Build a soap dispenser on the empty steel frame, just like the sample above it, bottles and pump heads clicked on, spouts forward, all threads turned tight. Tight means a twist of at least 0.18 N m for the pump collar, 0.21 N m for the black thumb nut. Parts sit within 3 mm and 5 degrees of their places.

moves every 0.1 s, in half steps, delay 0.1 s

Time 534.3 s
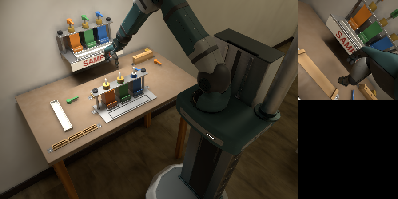C543 R452683524505600505427500568058t515510624i521583625m504584625e515568459

B456499522
R504500502 B447499528
B444498529
B445499528
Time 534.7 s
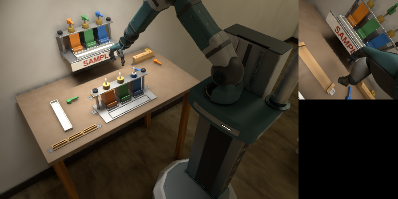C543 R460683529504600505422500563058t515510624i521583625m504584625e526568466

B452499524
B463499519
B478500512
hold
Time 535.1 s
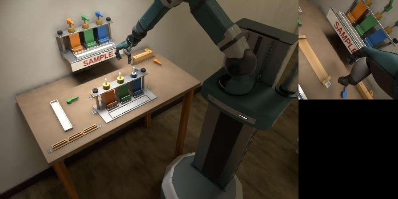C543 R467683533504600505418500557058t515510624i521583625m504584625e538568476

R499500498 B499500500
B499500499
B497500498
B496500497
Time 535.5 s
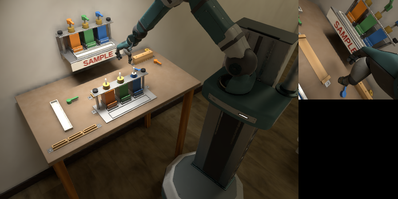C543 R468683533504600505418500557058t515510624i521583625m504584625e540568477

B495500497
B494500497
B493500497
B493500496
